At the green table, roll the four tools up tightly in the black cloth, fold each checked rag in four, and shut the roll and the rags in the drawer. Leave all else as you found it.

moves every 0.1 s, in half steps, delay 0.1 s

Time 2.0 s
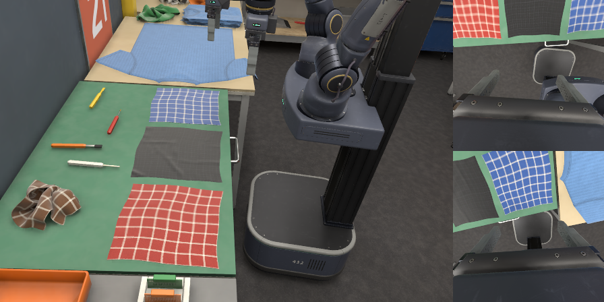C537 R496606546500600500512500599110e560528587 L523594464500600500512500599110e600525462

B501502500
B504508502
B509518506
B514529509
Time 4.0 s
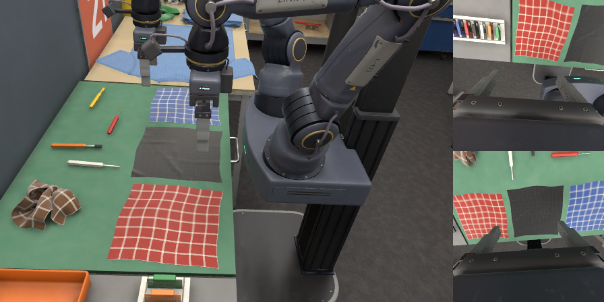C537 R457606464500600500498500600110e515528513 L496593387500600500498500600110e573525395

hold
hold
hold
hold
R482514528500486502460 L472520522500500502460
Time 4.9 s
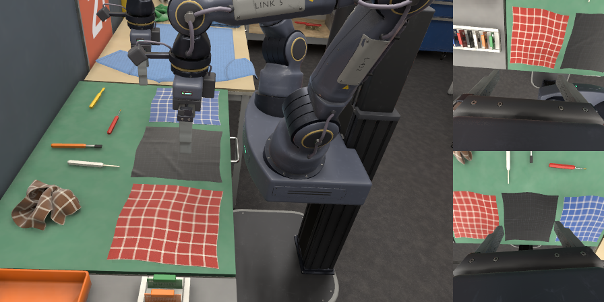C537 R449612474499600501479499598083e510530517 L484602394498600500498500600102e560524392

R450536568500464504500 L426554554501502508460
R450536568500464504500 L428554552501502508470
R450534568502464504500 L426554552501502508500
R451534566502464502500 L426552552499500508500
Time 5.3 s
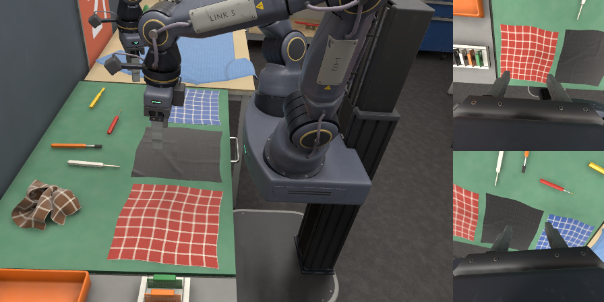C537 R439619488497600501455498589051e504534523 L469613405493600500500500600070e542525391

R451534566502464502500 L426552554499500508500
R451536566500466504500 L428552552501502508500
R449534566500464504500 L426552552501502508500
R449536566502464504500 L426552552499502508500
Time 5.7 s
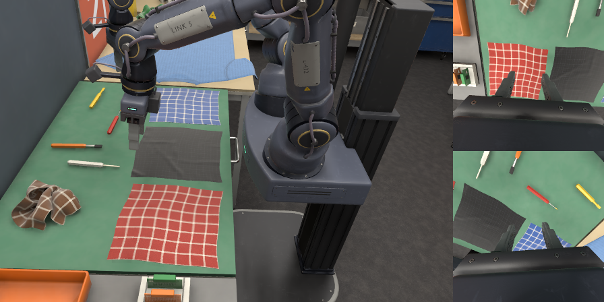C537 R428627501495600501434496575051e498539529 L454625416489599500501500600050e523530393

R449534566502464504500 L428552552499502508500
R451536566502466504500 L428554550501502508500
R451536566502464502500 L426554550501502508500
R449536564500464502500 L426552550
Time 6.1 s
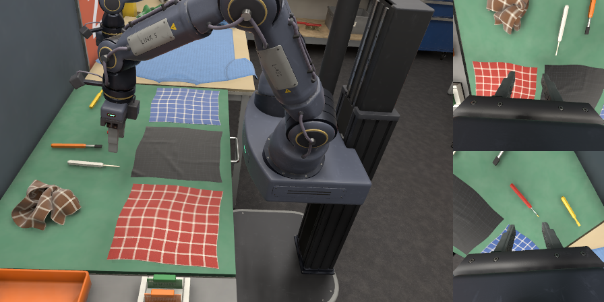C537 R418634515493600501417494556051e491547535 L438636426484599500502501600050e506537399

R449538564500464504500 L426552552499502508500
R451544558502466504500 L428552550499502508500
R450550552502466502500 L428552550501502508500
R446560545502466502500 L426554550501500508500
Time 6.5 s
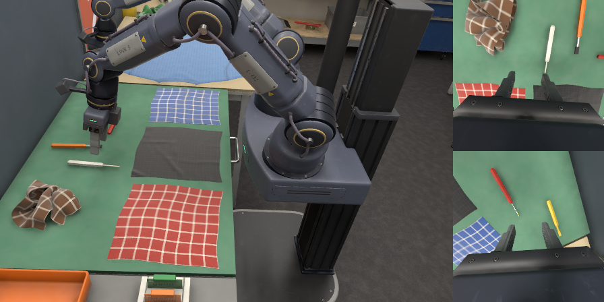C537 R407643527492600500406493533051e483559540 L423647437480598499503501600050e492548408

R445566539502468502500 L428552550499500508500
R445572535504468502500 L428552550499502508500
R450568530504470502500 L432548546501502508500
R469544519502482502500 L456530528
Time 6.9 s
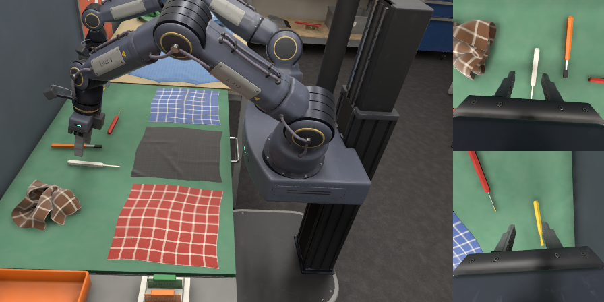C537 R395657536492600500401492510051e474577540 L408658447476597499504502600050e481562418

hold
R502494500500500502500
L504496498
hold
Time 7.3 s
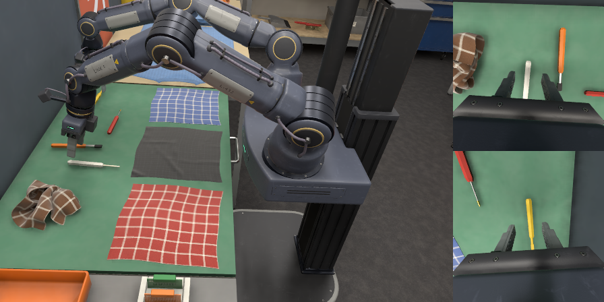C537 R393661537492600499400492504051e473581540 L404661450474597500504501600050e480564420

hold
R502498498
R502496498
hold
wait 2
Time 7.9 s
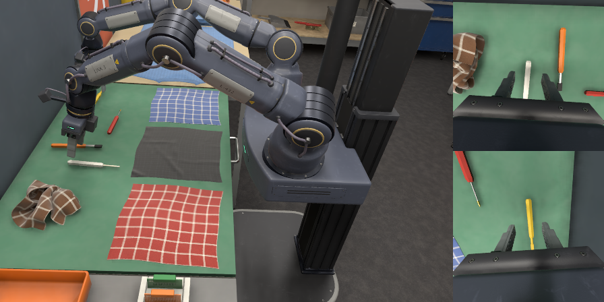C537 R392661537492600500400492505051e473581540 L404661450474597500504501600050e480564420

R502514498500500500485 L498512498500500500485
R498530498 L494528499
R496542498 L492540499
R496540498 L490538499
R498538498 L492536499
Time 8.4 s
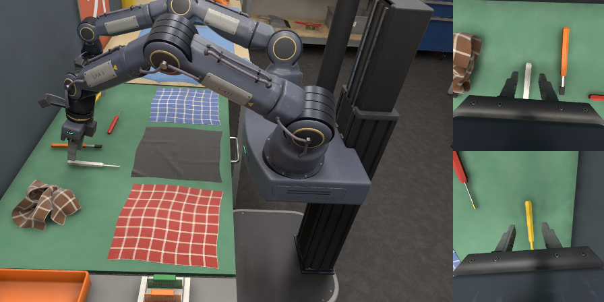C537 R391668537492600499400492505036e471587539 L402667450474597500504501600035e477570421

R498534498502498502500 L492534499
R500522498 L496522498
hold
L502498500
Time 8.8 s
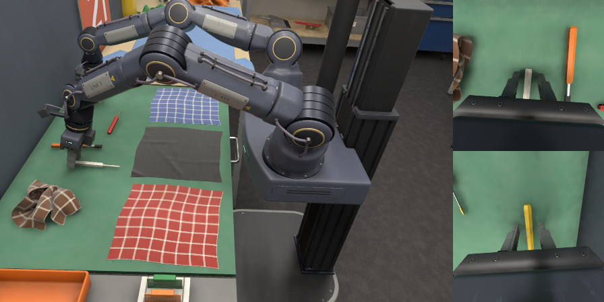C537 R391674537491600500400491504036e471590538 L400673450474597500504502600035e476573422

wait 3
R504498498
hold
R504496500
hold
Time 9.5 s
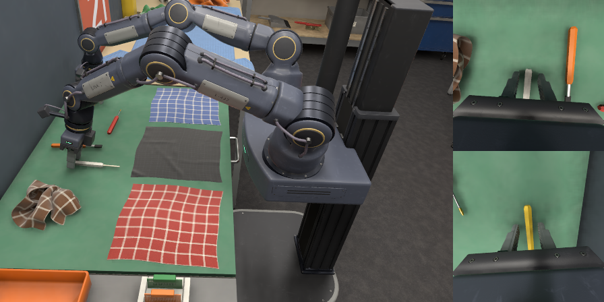C537 R391674537491600500400491504036e471590538 L401673450474597500504502600035e476573422

R504498500
hold
R504500500500502500465 L502498500500500500465
R502500500498502500500
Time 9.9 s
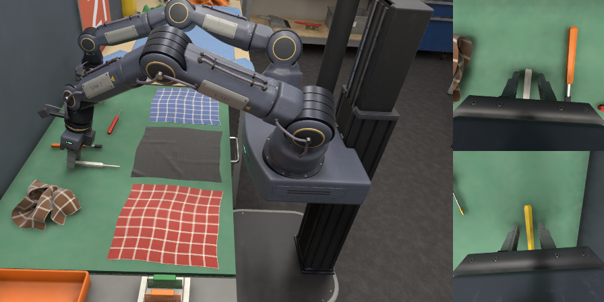C537 R391674537491600500400491504036e471590538 L401673450474597500504501600035e476573422

L502500500
hold
hold
hold
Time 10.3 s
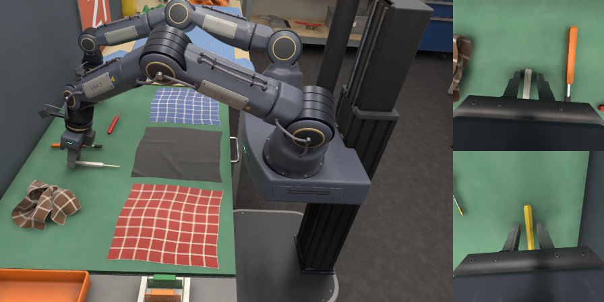C537 R391674537491600499400491505017e471590539 L401673450474597499504502600017e476574422

hold
hold
hold
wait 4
R518464495 L506464498
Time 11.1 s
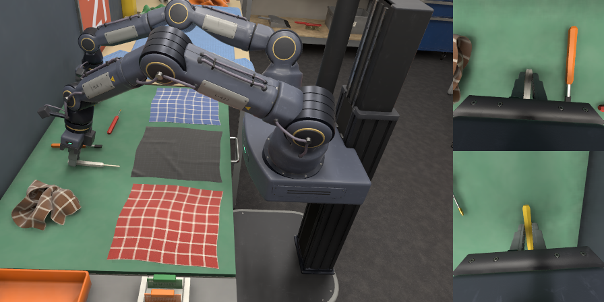C537 R391674537491600499400491505013e471590539 L401673450474597499504502600013e476574422

R533434489 L510436495498502500500
R548424474502500500500 L517426493498510500500e520456474
R557450461502498498500 L527448488500518500500
R562472447 L533466481502526500500
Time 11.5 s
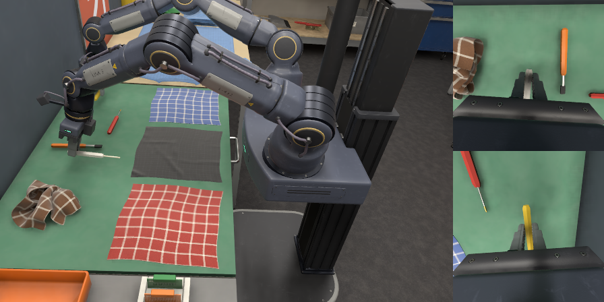C537 R399662532491600500400491504013e476573541 L404661449474597500510502599013e479565417

R571484436500498498500 L540476479500532500500
R574490430500498496500 L546484478500534500500
R574492430500496496500 L546488478500532500500
R574494428 L546490476500532498500
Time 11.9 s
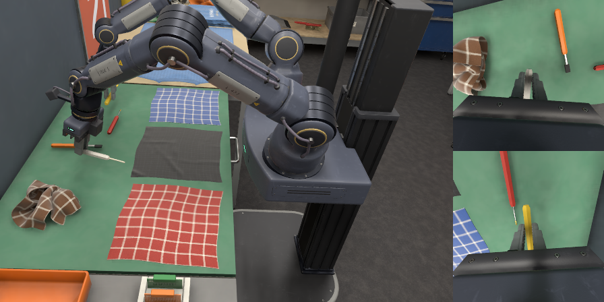C537 R413660518493600500400493502013e482560538 L412658444474596506533502595013e484558408

R574494428 L546488476500534498500
R574494428500498498500 L546488476500534500500
R574492430 L546488476500532500500
R574494430500496498500 L546488478500532500500
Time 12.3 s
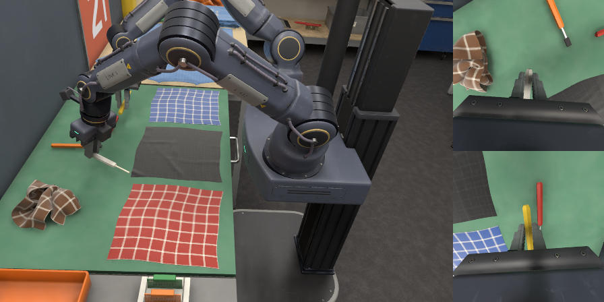C537 R428659504494600500400494501013e487551532 L421656439477597512554502584013e490554398

R576494427 L548488476500534500500
R574494430500498498500 L548488478500534500500
R576494429500498498500 L548488478500534498500
R575498432500498498500 L548490478500532498500
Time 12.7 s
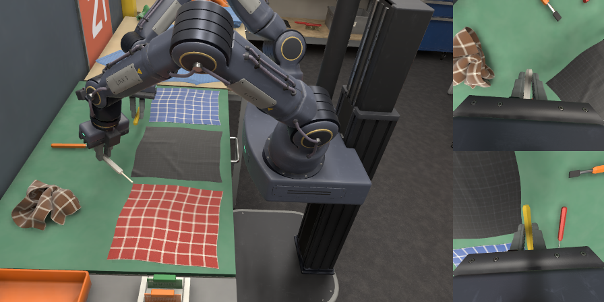C537 R443658489495600500400495499013e491545524 L431653434480597517573503569013e496551389

R575502434500498498500 L548492480500532500500
R577510435500498498500 L551492484500532500500
R575518438 L553496490500532500500
R572528444 L554500495500534500500
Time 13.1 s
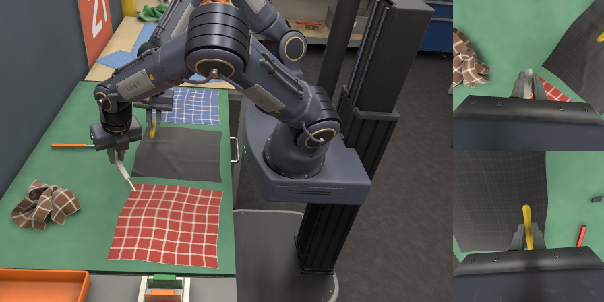C537 R458660475495600500400495498013e494542514 L441652431485597521586502550013e502549382

R568532450 L554502499500534500500
R555532461 L556502501500534498500
R538528475 L554504503500532498500
R523528486 L556504503500534500500
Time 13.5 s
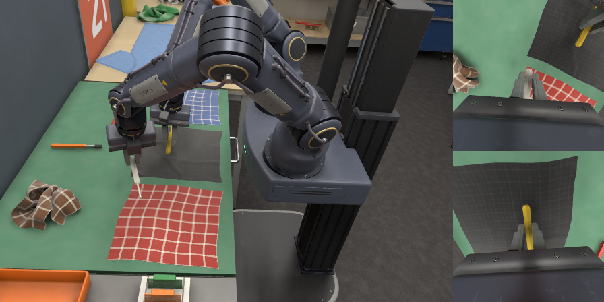C537 R469666467496600500400496498013e495543504 L452653431491597524596502528013e506549378

R511528493 L556504503500534500500
R504526500 L556504503500532500500
R500524502 L552504504500530500500e514504481
R500514502 L534500503500520500500
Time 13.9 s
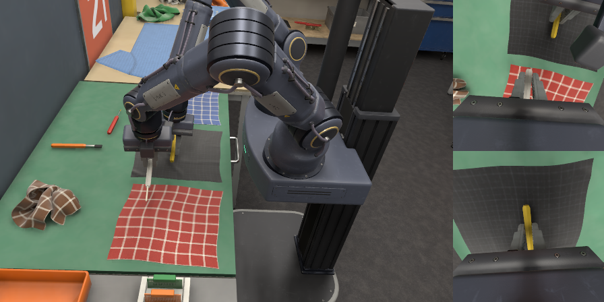C537 R471672466496600500400496498013e494546500 L463654431496597526600502505013e510548374

hold
hold
hold
hold
hold
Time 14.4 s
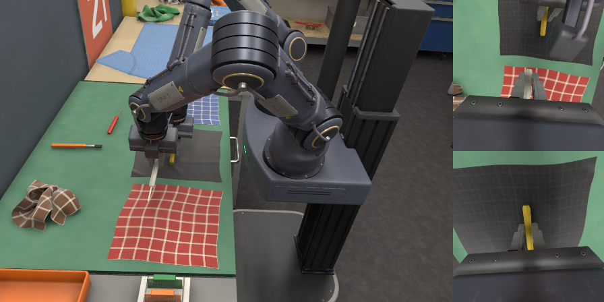C537 R471673466496600500400496498013e493547500 L464654431497597526600502502013e510549374

R500500504 L502500504
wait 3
R502500500500500500522
hold
hold
R502498502498500500500
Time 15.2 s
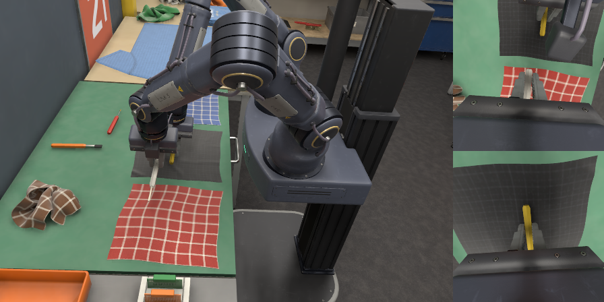C537 R471673466496600500400496498013e493547500 L465654431497597526600502502013e510549374

hold
hold
hold
hold
R498462504 L503498510
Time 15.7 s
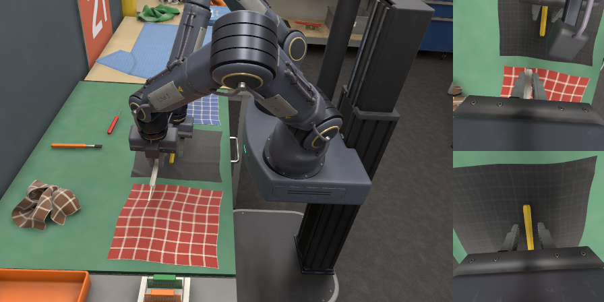C537 R471673466496600500400496498035e493547501 L465654431497597526600502502013e510549374

R493428509 L505498518
R480420520500500500500 L506498526
R467440533 L508500529
R450462546502500498500 L509500539
